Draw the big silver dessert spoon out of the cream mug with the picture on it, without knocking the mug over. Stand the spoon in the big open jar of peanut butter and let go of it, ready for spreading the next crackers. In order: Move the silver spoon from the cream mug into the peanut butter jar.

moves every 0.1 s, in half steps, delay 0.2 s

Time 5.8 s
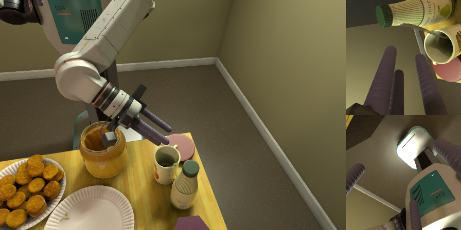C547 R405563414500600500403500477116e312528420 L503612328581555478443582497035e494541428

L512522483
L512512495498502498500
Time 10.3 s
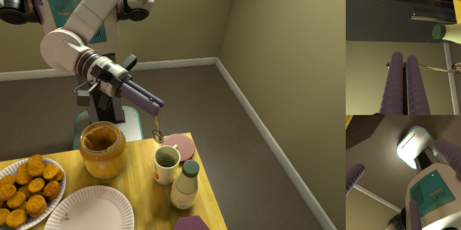C547 R405563414500600500403500477116e312527420 L497582329584522451466592482009e488527438

L418510507513528487500e488496501
L418510509513530487500e490498499
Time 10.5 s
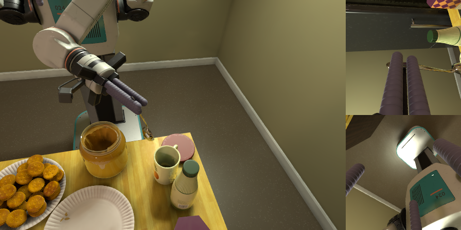C547 R405563414500600500403500477116e312528420 L488583329580520443470595490009e486526439

L416508509513530487500e492498499
L416508507513530487500e492500497
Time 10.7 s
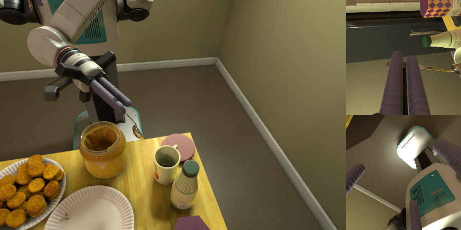C547 R405563414500600500403500477116e312528420 L478584330574519435474597498009e484525440

L416510507512530485500e491504495
L416512507511530487500e491504495
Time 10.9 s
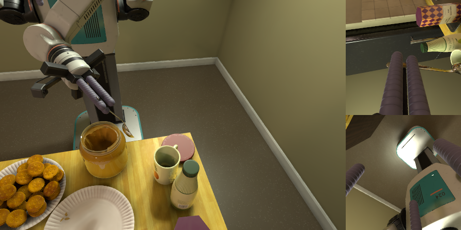C547 R405563414500600500403500477116e312528420 L469585330567518428479598505009e483524440

L418510509511528487500e493504493
L420508508511528487500e493504493
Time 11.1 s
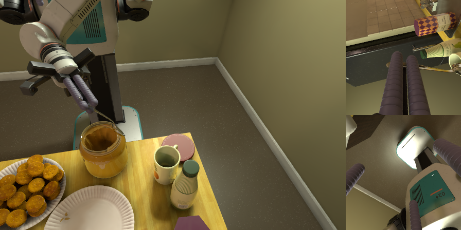C547 R405563414500600500403500477116e312528420 L459587331560518422486598512009e482524440

L433508509511524489500e495506494
L445508508509520491500e497506494
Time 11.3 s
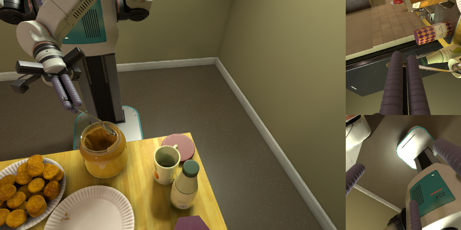C547 R405563414500600500403500477116e312528420 L450588331552519417492598517009e481524439

L460504506505516493500e499506494
L476502505504510496500e499504494
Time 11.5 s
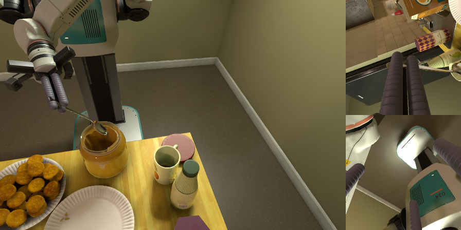C547 R405563414500600500403500477116e312528420 L443589332546520413498598522009e480524439

L490500503
hold
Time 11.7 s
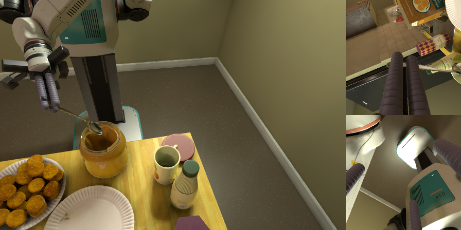C547 R405563414500600500403500477116e312528420 L439590332542521412502597523009e479525439

hold
hold
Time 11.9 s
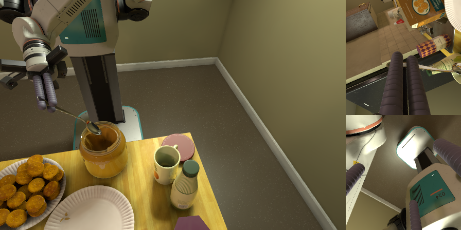C547 R405563414500600500403500477116e312528420 L438590332541521411502597524009e479525439

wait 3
L502498504
hold
hold
L502510504
L502528504
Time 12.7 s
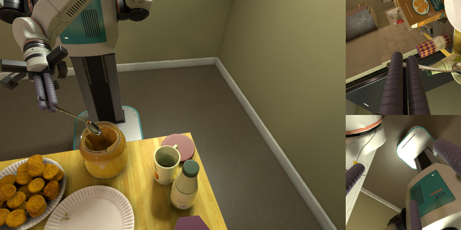C547 R405563414500600500403500477116e312528420 L438590332541521411502597524009e479525439

L502548502e489522475
L502562502e486530467
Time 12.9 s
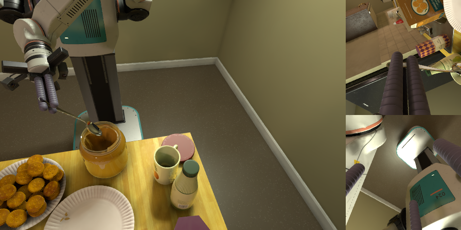C547 R405563414500600500403500477116e312528420 L438592333541521411502597524009e479525438

L502570502498500500500e482532468
L500568502e480532468
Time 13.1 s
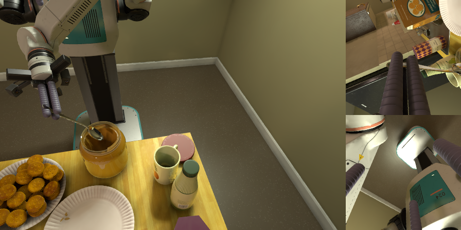C547 R405563414500600500403500477116e312528420 L439598332541521411502597524009e478527436

L500554504
L502538504
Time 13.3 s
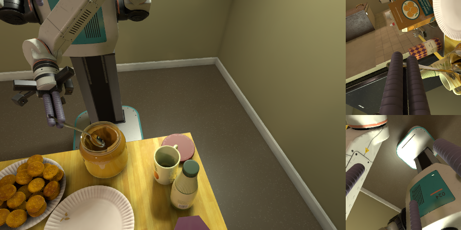C547 R405563414500600500403500477116e312528420 L439606332541520411502597523009e476530433

L502528504
L500520504
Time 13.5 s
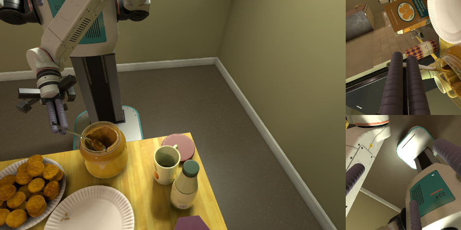C547 R405563414500600500403500477116e312528420 L438612332541520411502597523009e474533430

L502512504
hold
